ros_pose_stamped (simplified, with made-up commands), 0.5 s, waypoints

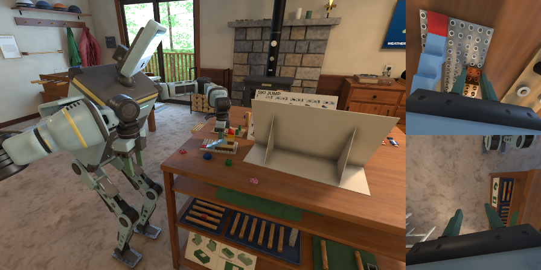R 399 -285 150, 0 1 -100, -18 98 1, 50. L 509 271 22, 0 0 -100, -17 98 0, 31. Base. Camera 839 -711 540, -37 82 -43, 91 41 0
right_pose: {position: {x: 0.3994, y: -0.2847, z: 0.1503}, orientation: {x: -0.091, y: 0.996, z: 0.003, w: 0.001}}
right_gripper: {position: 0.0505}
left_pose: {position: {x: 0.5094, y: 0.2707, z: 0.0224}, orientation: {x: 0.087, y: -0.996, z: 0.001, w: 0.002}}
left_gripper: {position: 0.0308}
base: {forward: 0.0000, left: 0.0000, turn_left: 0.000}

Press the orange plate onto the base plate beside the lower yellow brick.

right_pose: {position: {x: 0.4007, y: -0.2848, z: 0.1505}, orientation: {x: -0.092, y: 0.996, z: 0.006, w: 0.003}}
left_pose: {position: {x: 0.5093, y: 0.2707, z: 0.0224}, orientation: {x: 0.087, y: -0.996, z: -0.001, w: 0.005}}
left_gripper: {position: 0.0458}
base: {forward: 0.0001, left: 0.0000, turn_left: 0.000}
